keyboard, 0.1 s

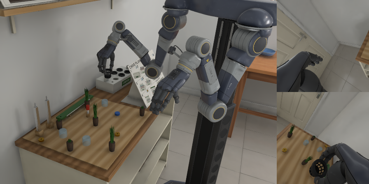R -142 520 1295, 0 100 -1, -55 -1 -83, 43, tips 15 17 124, 24 76 126, 6 74 125, -10 43 56, -22 41 51. L 121 451 810, 0 100 0, 81 0 59, 96, tips 15 12 123, 21 -106 124, 4 -106 125, -13 -107 122, -28 -104 102. Base. Camera 835, 2 45 89, 100 -5 0

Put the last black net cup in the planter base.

R> d1 r3 w23 e2 x15
